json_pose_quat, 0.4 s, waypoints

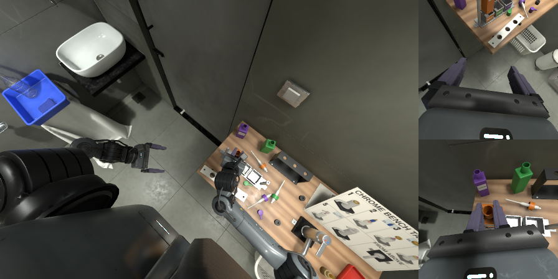R 428 49 1080, 77 17 -62, 21 -98 0, 24. L 166 292 1102, 47 -52 -71, -76 -65 -3, 94. Base. Camera 200 34 1815, 24 21 -95, 66 -76 0
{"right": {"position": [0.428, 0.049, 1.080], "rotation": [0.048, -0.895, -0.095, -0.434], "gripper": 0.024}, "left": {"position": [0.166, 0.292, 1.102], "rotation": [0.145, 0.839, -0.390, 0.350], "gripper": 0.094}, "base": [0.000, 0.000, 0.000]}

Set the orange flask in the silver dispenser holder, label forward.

{"right": {"position": [0.427, 0.048, 1.055], "rotation": [0.047, -0.896, -0.100, -0.430], "gripper": 0.016}, "left": {"position": [0.166, 0.292, 1.103]}}
